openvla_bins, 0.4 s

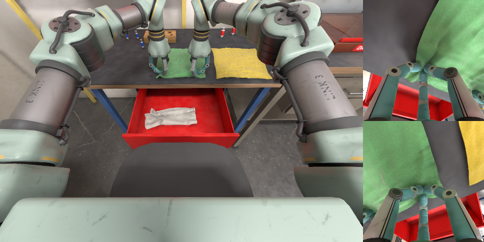R 75 -239 613, 0 56 83, 50 72 -49, 7, tips 0 -9 145, 7 5 145, -14 8 144. L -92 -241 615, 1 56 83, 50 -72 48, 6, tips 0 9 145, 13 -7 144, -8 -5 145. Base. Head 0 55. Camera 1185, -1 -56 -83

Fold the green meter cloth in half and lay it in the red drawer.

128 128 128 128 128 128 21 128 128 128 128 128 128 128 128 128 128 127 127 128 128 128 0 128 121 124 120 132 123 136 132 122 128 128 128 128 128
